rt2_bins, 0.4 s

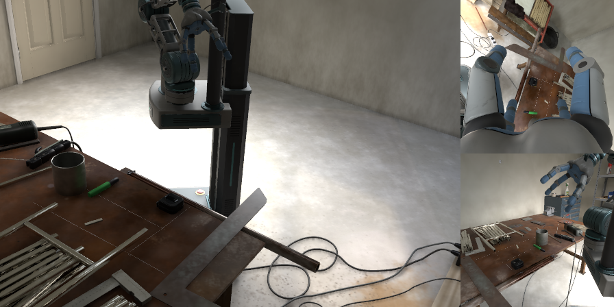R 4 369 440, -23 65 -72, 89 44 11, 148, tips 0 -85 160, 82 0 161, 0 82 161, -82 0 161. Camera 235 1926 1002, -18 -84 -50, -98 17 7

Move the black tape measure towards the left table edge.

0 152 166 72 134 108 172 34 128 122 124 140 128 124 128 140 124 116 128 124
